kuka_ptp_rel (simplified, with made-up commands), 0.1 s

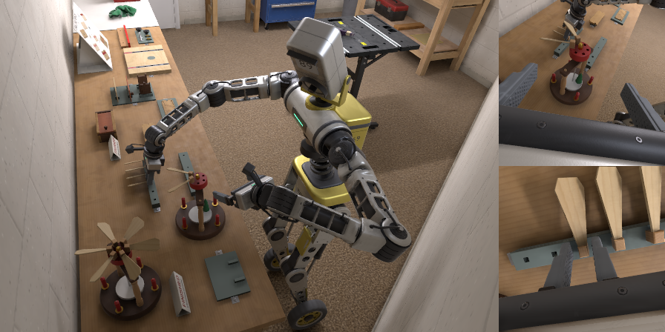R joints 80 21 -95 52 -100 66 32, 629 -179 52, 24 1 -97, 3 -100 0, 26. L joints 47 84 -31 117 133 -57 137, 404 217 337, 32 -82 -47, -93 -36 0, 110. Torso joints 466. Base. Camera 636 944 1101, -26 -70 -67, -95 31 5

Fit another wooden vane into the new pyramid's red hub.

R: PTP_REL {A1 -0.05, A2 -0.11, A3 -0.02, A4 -0.06, A5 -0.05, A6 -0.02, A7 0.05}
R: GRIP(0.0)
L: PTP_REL {A1 -0.02, A2 0.00, A3 -0.01, A4 -0.04, A5 0.03, A6 -0.01, A7 -0.05}
